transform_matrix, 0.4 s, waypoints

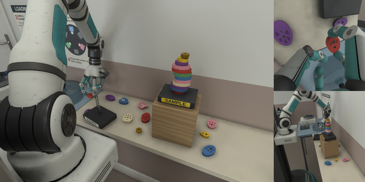R 490 256 70, -28 -1 -96, -32 94 8, 41, tips 0 15 127, 41 -16 146, 24 36 146, -16 22 108, -26 -9 109. Camera -78 -296 523, 76 40 -51, 45 -89 -3
matrix: -0.905 -0.323 -0.277 0.490 -0.334 0.943 -0.008 0.256 0.264 0.085 -0.961 0.070; gripper: 0.041; thumb: 0.000 0.015 0.127; index: 0.041 -0.016 0.146; middle: 0.024 0.036 0.146; ring: -0.016 0.022 0.108; little: -0.026 -0.009 0.109

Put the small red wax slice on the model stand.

matrix: -0.873 -0.393 -0.290 0.465 -0.402 0.915 -0.031 0.224 0.278 0.089 -0.956 0.142; gripper: 0.026; index: 0.036 -0.008 0.145; middle: 0.025 0.028 0.145
